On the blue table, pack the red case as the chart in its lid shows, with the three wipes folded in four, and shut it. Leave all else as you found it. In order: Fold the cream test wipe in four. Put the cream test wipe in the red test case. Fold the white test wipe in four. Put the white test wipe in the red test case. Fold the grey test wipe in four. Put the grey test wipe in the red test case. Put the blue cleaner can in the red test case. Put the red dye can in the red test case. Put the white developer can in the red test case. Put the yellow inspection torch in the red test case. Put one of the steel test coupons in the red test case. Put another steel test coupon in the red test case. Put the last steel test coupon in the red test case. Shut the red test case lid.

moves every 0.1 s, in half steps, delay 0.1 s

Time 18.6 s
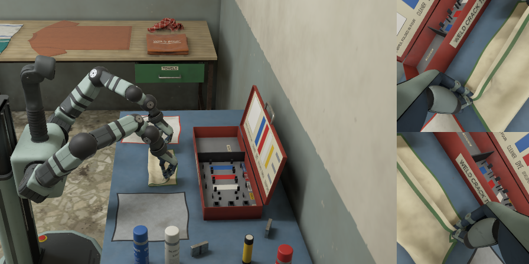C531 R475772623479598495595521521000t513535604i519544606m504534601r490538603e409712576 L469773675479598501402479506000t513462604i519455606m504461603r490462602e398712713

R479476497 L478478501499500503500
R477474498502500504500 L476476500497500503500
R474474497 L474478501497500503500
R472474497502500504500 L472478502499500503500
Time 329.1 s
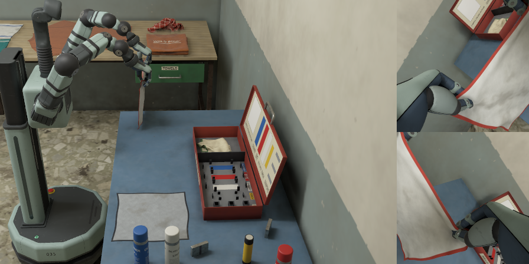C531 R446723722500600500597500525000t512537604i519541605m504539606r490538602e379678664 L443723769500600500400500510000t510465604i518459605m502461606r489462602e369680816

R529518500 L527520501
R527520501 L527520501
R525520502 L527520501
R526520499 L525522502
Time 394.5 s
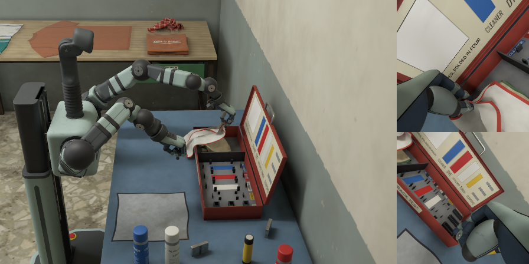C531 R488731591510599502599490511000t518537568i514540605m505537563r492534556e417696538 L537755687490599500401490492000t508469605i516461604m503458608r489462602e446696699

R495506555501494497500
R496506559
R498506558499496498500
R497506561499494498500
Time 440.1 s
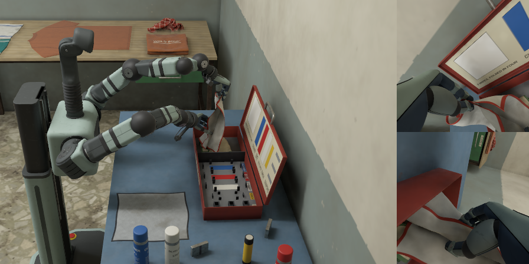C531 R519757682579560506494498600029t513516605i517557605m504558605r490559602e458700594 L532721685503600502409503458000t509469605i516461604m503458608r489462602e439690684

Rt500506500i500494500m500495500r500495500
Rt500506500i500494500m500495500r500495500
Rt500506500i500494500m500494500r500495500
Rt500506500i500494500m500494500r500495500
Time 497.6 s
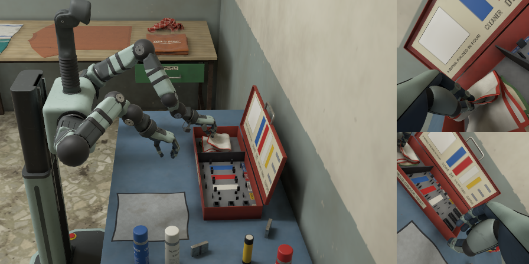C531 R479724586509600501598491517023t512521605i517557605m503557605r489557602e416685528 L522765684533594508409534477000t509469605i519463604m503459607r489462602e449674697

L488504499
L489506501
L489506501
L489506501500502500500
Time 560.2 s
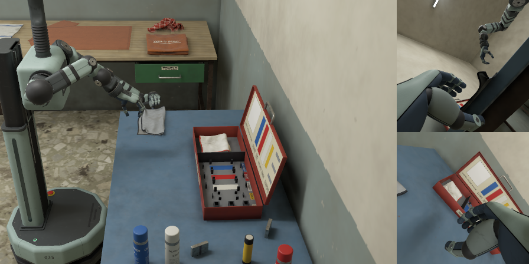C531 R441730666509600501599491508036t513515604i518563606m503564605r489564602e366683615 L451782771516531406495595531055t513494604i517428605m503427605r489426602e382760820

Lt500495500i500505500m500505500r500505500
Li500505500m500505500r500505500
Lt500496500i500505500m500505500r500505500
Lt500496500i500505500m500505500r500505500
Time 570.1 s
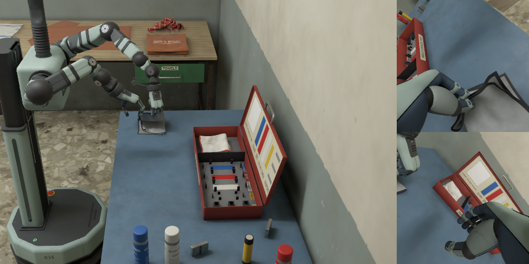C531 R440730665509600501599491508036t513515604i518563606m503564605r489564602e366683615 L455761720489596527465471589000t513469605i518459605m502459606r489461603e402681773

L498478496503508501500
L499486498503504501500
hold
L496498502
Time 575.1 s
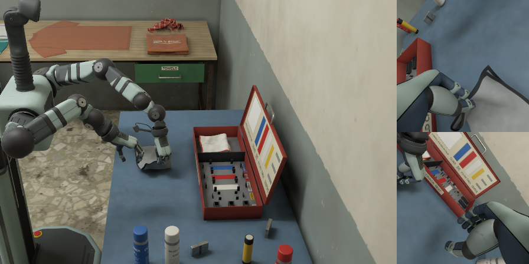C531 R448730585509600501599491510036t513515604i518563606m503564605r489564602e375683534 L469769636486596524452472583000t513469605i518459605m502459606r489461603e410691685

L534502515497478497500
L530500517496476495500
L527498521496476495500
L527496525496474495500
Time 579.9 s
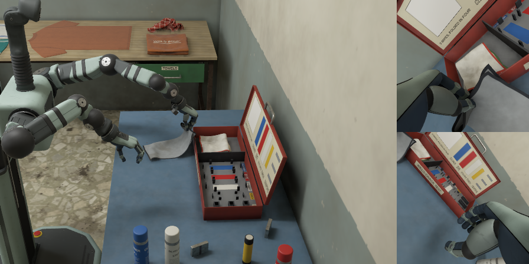C531 R448730585509600501599491510036t513515604i518563606m503564605r489564602e375683533 L497758687493600498405493469000t513469605i518459605m502461606r489462602e413691701

L495476504503502492500
L495478504501502493500
L497480503502502495500
L496488502501502497500
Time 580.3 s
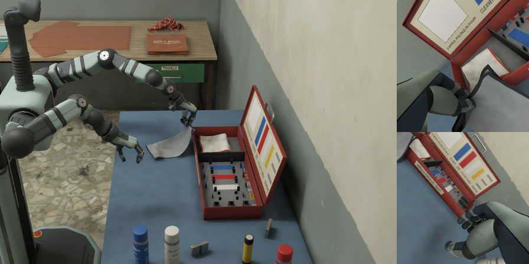C531 R448730585509600501599491510036t513515604i518563606m503564605r489564602e375683533 L497753688499600500404499471000t513469605i518459605m502461606r489462602e411687704

hold
hold
hold
hold
B503500500
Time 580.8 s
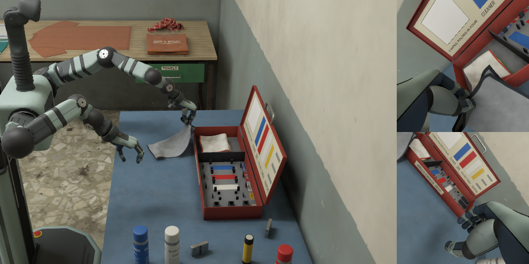C531 R448730585509600501599491510036t513515604i518563606m503564605r489564602e375683533 L497752687500600500404500472000t513469605i518459605m502461606r489462602e410686704

B510499500
B521498500
L503504503 B532497500
B540496500
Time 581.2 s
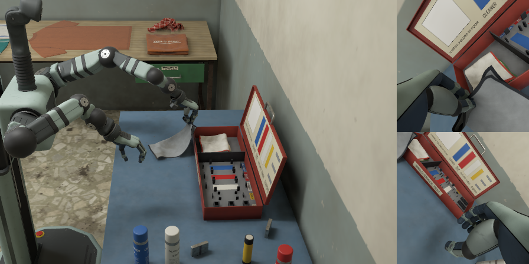C531 R452729585509600501599490510036t513515604i518563606m503564605r489564602e380683533 L500751688500600500404500472000t513469605i518459605m502461606r489462602e415686704

B546496500
B548496500
B546496500
B543496501
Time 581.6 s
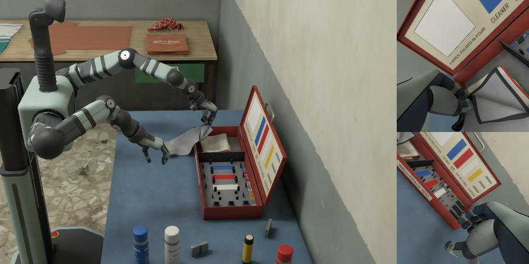C531 R473730585509600501599491510036t513515604i518563606m503564605r489564602e399683533 L521753687500600500404500472000t513469605i518459605m502461606r489462602e435686704

B537497501
B528497500
B518498500
hold
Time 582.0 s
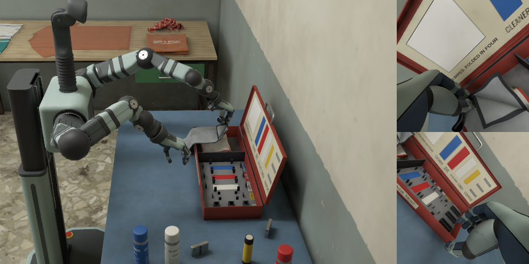C531 R490730585509600501599491510036t513515604i518563606m503564605r489564602e416683533 L538752688500600500404500471000t513469605i518459605m502461606r489462602e451685705

hold
hold
hold
hold
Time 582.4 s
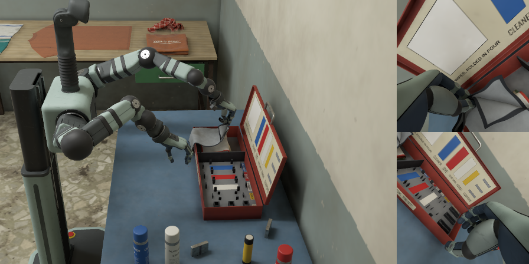C531 R490729585509600501599491510036t513515604i518563606m503564605r489564602e417683533 L539751688500600500404500471000t513469605i518459605m502461606r489462602e453685705

hold
hold
hold
hold
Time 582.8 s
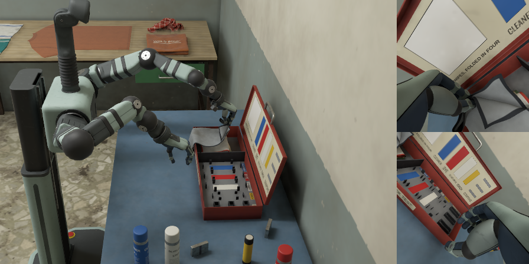C531 R491730585509600501599491510036t513515604i518563606m503564605r489564602e418683533 L539752688500600500404500471000t513469605i518459605m502461606r489462602e453686704

hold
hold
hold
hold
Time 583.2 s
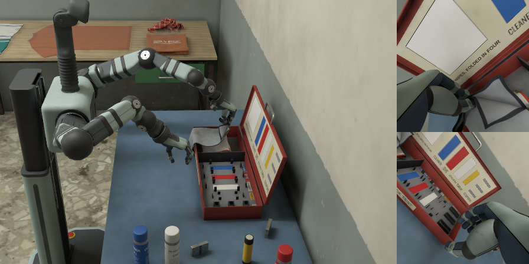C531 R491730585509600501599491510036t513515604i518563606m503564605r489564602e418683533 L539752688500600500404500471000t513469605i518459605m502461606r489462602e453686704

B501500500
B508498500
B518495500
B525494499
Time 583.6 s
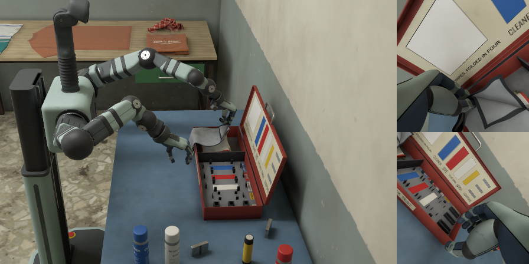C531 R491729585509600501599491510036t513515604i518563606m503564605r489564602e419683533 L540751688500600500404500471000t513469605i518459605m502461606r489462602e454686704

B524494499
B515497500
hold
hold
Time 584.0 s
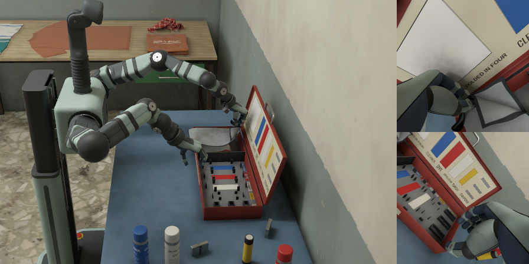C531 R503731583508600501599492510036t513515604i518563606m503564605r489564602e428683531 L552754685499600500404499471000t513469605i518459605m502461606r489462602e464686702

hold
hold
hold
hold
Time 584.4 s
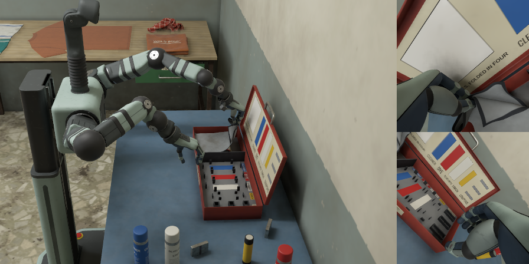C531 R500729584509600501599491510036t513515604i518563606m503564605r489564602e428683532 L549751686500600500404500471000t513469605i518459605m502461606r489462602e463685703

hold
hold
hold
hold
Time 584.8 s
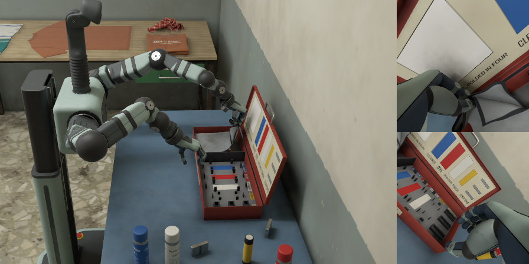C531 R501730583509600501599491510036t513515604i518563606m503564605r489564602e428683532 L550752686500600500404500471000t513469605i518459605m502461606r489462602e463685703

hold
hold
hold
L497492503499496503500
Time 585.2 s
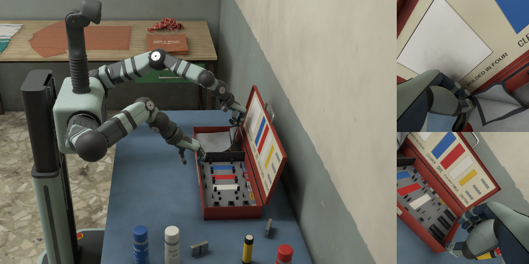C531 R501730583509600501599491510036t513515604i518563606m503564605r489564602e428683532 L550752686500600500404500471000t513469605i518459605m502461606r489462602e463686703

L497488503498490505500
L498488501496488506500
L498486501496486506500
L497484503497484508500
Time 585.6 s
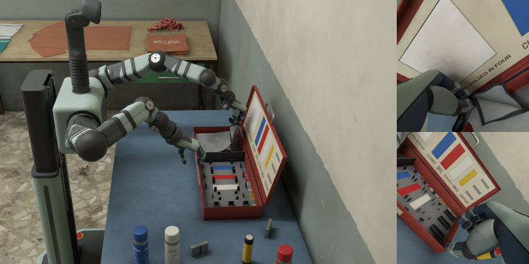C531 R501730583509600501599491510036t513515604i518563606m503564605r489564602e428683532 L550750686497600499406496466000t513469605i518459605m502461606r489462602e464687699

L497482503495484509500
L497482503495482509500
L498480501497482508500
L498476496498488505500
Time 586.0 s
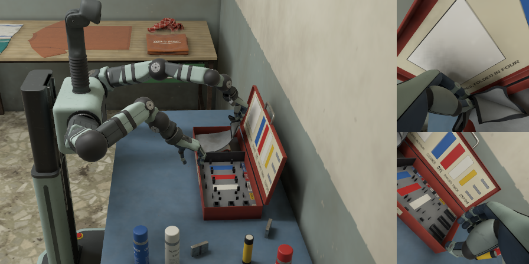C531 R501730583509600501599491510036t513515604i518563606m503564605r489564602e428683532 L550747686490599495412489454000t513468605i518459605m502461606r489462602e465693688

L496476500499490503500
L494478505498492501500
L494478505497494499500
L495480504500494500500
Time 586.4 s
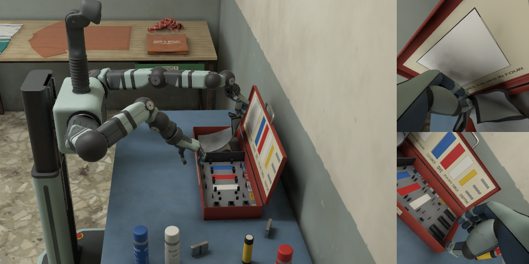C531 R501730583509600501599491510036t513515604i518563606m503564605r489564602e428683532 L551742685488599493416486447000t513468605i518459605m502461606r489462602e465697683

L496480502500492500500
L496482502500494500500
L495484503500496500500
L495484503500496500500
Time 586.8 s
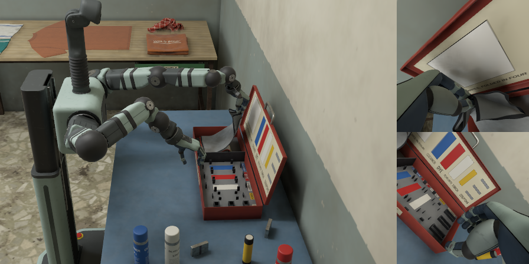C531 R501730583509600501599491510036t513515604i518563606m503564605r489564602e428683532 L551738686488599492419486443000t513468605i518459605m502461606r489462602e465696682

L495486504500496500500
L495492504
hold
hold
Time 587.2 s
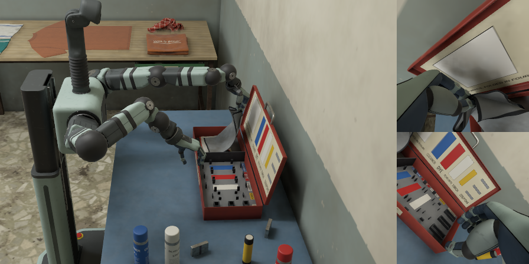C531 R501730583509600501599491510036t513515604i518563606m503564605r489564602e428683532 L551735686488599492420486441000t513468605i518459605m502461605r489462602e464696682

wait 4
L496506502500504496500
L494512501501506493500e496486500
L493516503503508492500e493470510
L492516502505510491500e494468516
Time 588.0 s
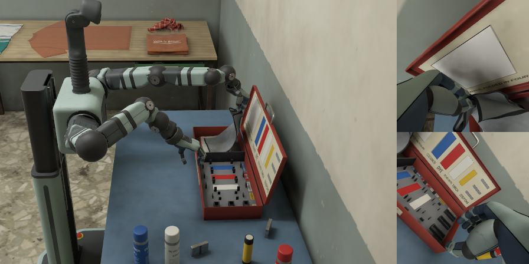C531 R501730583509600501599491510036t513515604i518563606m503564605r489564602e428683532 L551736686491599493419488443000t513468605i518459605m502461605r489462602e464694682

L489518501505512491500e497470526
L488516499507514490500e498470534
L489514496507514490500
L489514496506514489500
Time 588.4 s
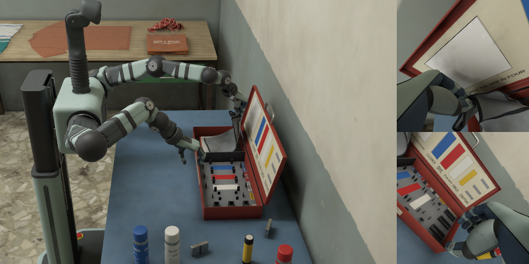C531 R501730583509600501599491510036t513515604i518563606m503564605r489564602e428683532 L550740685497600497413496451000t513468605i518459605m502461605r489462602e462686689

L489514496505514487500
L489516494505514487500
L484518494505514487500
L481518493503514488500
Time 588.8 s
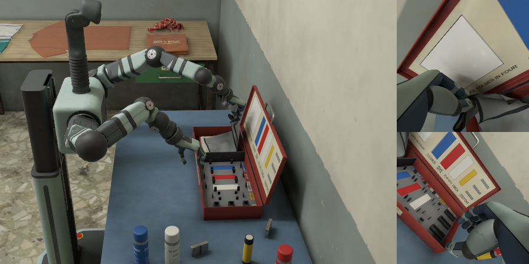C531 R501730583509600501599491510036t513515604i518563606m503564605r489564602e428683532 L549744684506600502408506460000t513468605i518459605m502461605r489462602e461680698

L479518492503514488500
L476516491505514487500
L474514492505512487500
L475514494503512488500
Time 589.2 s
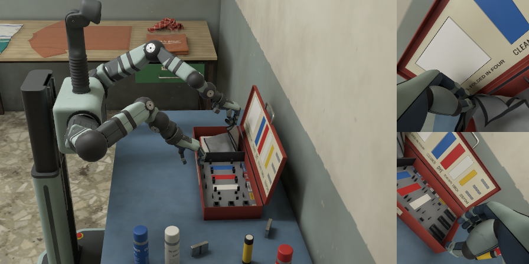C531 R501730583509600501599491510036t513515604i518563606m503564605r489564602e428683532 L545748682516599504406517471000t513468605i518459605m502461605r489462602e459676705

L475512494503510488500
L473510495501508488500
L471510494501508488500
L471510494502508490500
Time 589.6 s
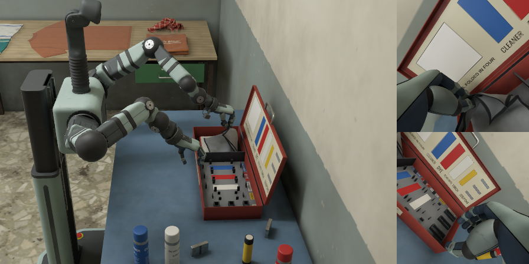C531 R501730583509600501599491510036t513515604i518563606m503564605r489564602e428683532 L540751680526596505406526479000t513468605i518459605m502461605r489462602e457674708

L471508496502508490500
L471508496501508488500
L471506496501506488500
L473506495502506490500e502504504
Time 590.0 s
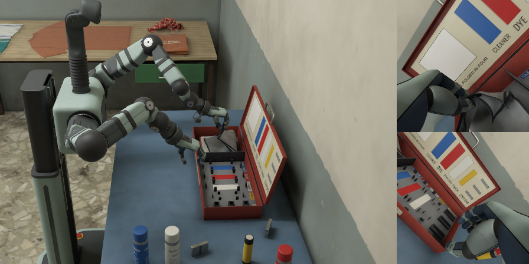C531 R501730583509600501599491510036t513515604i518563606m503564605r489564602e428683532 L534753678534594504407534485000t513468605i518459605m502461605r489462602e456673710

L473506495503506492500
L473506495501504493500
L476504496500502491500
L476504496500502491500
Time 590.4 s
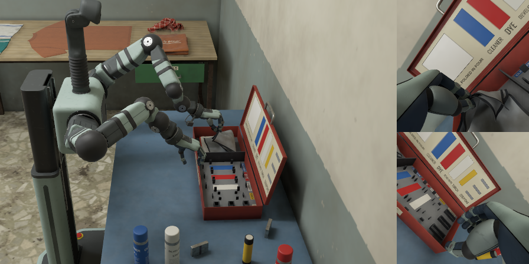C531 R501730583509600501599491510036t513515604i518563606m503564605r489564602e428683532 L529754677541591504409541489000t513468605i518459605m502461605r489462602e456673710

L476506496501502493500
L478504495501504493500
L480504496
L481504498500502496500
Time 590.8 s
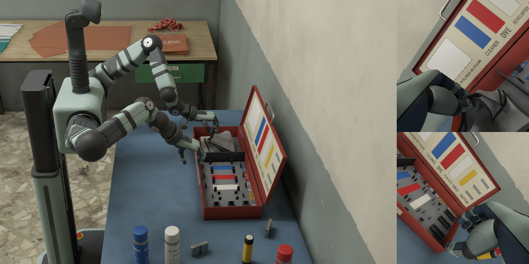C531 R501730583509600501599491510036t513515604i518563606m503564605r489564602e428683532 L524755676546589504412546492000t513468605i518459605m502461605r489462602e456673709

L481502498499502494500
L483502497499502494500
hold
hold
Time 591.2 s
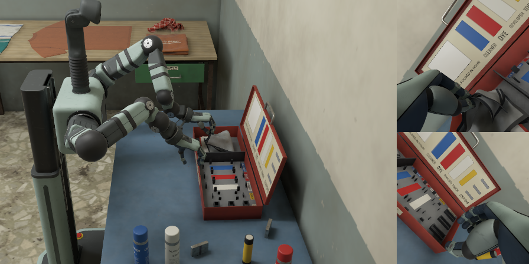C531 R501730583509600501599491510036t513515604i518563606m503564605r489564602e428683532 L521756675550587503414550493000t513468605i518459605m502461605r489462602e456673707

hold
L496498502
L496498502
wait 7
L499502498
L502504495501498502500
